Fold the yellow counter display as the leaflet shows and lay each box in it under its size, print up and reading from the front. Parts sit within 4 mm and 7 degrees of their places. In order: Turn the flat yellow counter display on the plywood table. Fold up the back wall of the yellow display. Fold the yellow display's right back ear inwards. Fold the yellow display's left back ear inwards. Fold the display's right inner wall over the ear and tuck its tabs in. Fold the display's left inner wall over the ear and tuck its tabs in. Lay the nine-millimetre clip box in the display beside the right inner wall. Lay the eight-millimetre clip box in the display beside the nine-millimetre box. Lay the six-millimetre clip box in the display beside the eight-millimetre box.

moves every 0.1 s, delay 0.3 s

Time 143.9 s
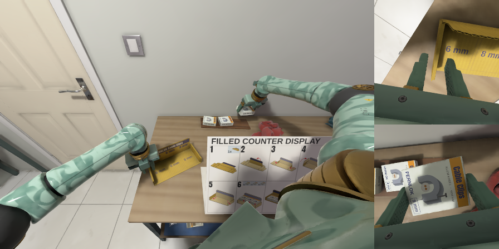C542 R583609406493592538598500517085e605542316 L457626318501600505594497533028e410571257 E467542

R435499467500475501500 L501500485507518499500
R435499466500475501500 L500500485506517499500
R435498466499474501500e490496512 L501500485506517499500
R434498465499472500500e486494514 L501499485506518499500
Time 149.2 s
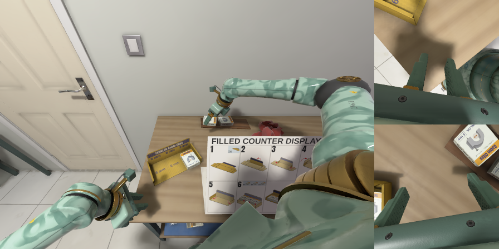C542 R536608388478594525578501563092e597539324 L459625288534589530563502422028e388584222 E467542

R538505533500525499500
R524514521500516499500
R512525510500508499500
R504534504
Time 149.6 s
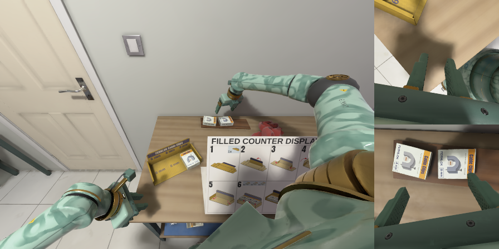C542 R555609405492595530598501522092e592539327 L459625288534589530563502422028e388584222 E467542

R501539501
R500531499501500500500
R500516499
hold
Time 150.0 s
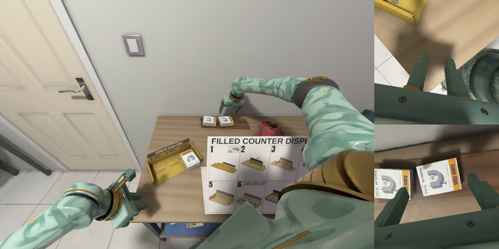C542 R562618411498595530600501506092e587543330 L459625288534589530563502422028e388584222 E467542

hold
hold
R500509501500500500503
R500519502
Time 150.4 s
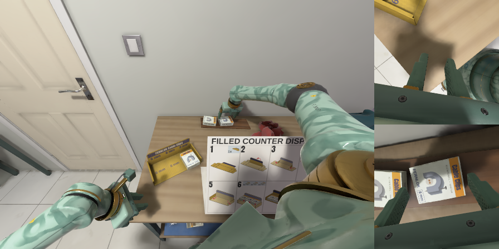C542 R562626411498595531600500506092e585546331 L459625288534589530563502422028e388584222 E467542

R500522501
R500518500
R501510499
R500504500
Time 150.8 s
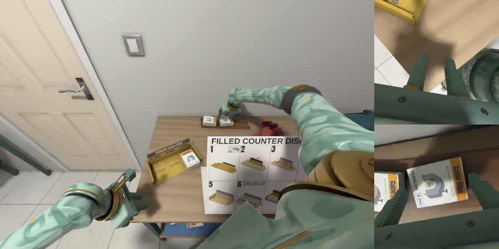C542 R562633412498595531600500506095e582550332 L459625288534589530563502422028e388584222 E467542

R500500500
hold
R500499499500500500488 L500500500500500500472
hold
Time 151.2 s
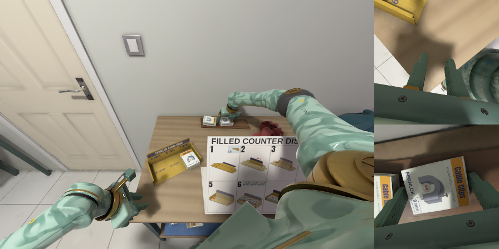C542 R562635412498595531600500506095e581551332 L459625288534589530563502422028e388584222 E467542

hold
hold
R500496500
R500480500500499500500
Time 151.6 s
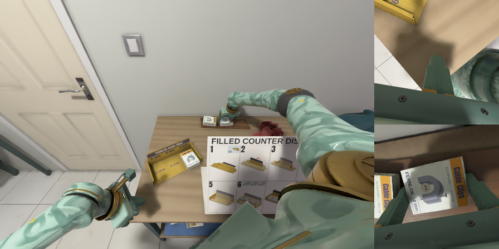C542 R562635412498595531600500506085e581551332 L459625288534589530563502422000e388584222 E467542

R500461500500498500500e513478496 L500499499
R501446500500497500500
R500443498500496500500
R495456495500494500500
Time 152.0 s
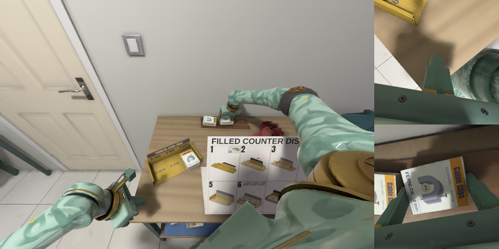C542 R562628412497595531600500507085e584547331 L459625288534589529563502422000e388584222 E467542

R488472490500490500500
R477486480499485500500
R467493470499479500500
R456496460500472500500
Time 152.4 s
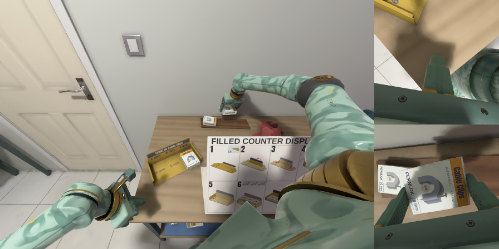C542 R560610410494595531599500517085e590540328 L459625288534589530563502422000e388584222 E467542

R449497453500468500500e510496493
R445498449499465501500
R444498448499464501500
R446499447499464500500
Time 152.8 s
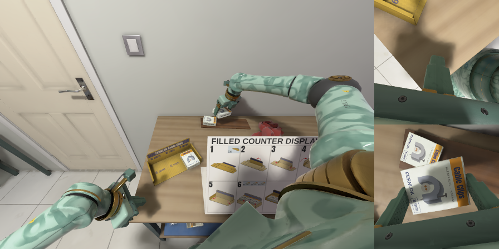C542 R543608395485595527586500551085e595539325 L459625288534589529563502422000e388584222 E467542

R446499446500464500500
R448500445499463501500
R450500443499463501500e483497511
R451501442499462501500
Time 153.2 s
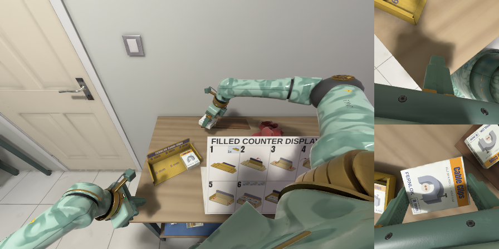C542 R521607374474595516550499586085e594539326 L459626288534589529563502422000e388584222 E467542

R452501442499462500500
R453502442499462500500
R455502445499464501500
R465504455499471501500e466502513
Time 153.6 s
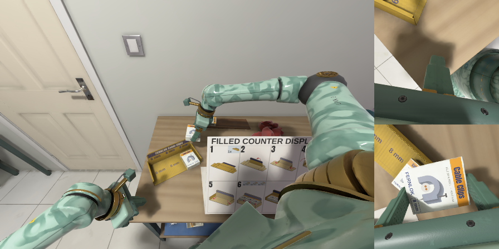C542 R501608350469595500499500600085e585539331 L459626288534589530563502422000e388584222 E467542

R475508468499479501500e473502509
R486518481500488500500
R493528491500495500500
R498535497
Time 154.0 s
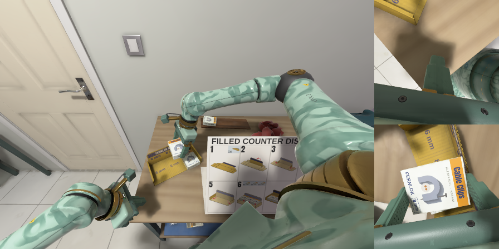C542 R487609333472595488461500592085e574539336 L459625288534589530563502422000e388584222 E467542

R500535499
R501523499
hold
R500500500
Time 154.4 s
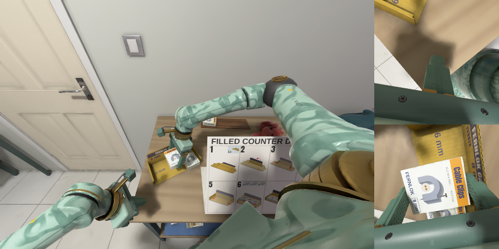C542 R484623329473595485454501589085e567546338 L459626288534589529563502422000e388584222 E467542

hold
hold
hold
R501513500500499500500
R501526501
